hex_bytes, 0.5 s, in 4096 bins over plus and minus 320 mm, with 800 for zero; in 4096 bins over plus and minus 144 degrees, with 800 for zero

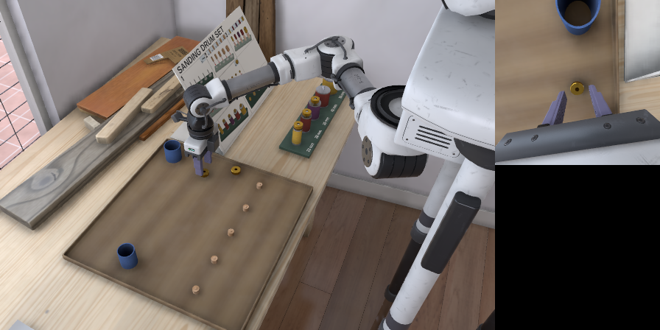R -114 906 918, 0 100 0, 39 0 92, 43. Base. Camera 952, 1 70 71, 100 -1 0

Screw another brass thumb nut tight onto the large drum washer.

8028018878037FA7FFB3B800800800
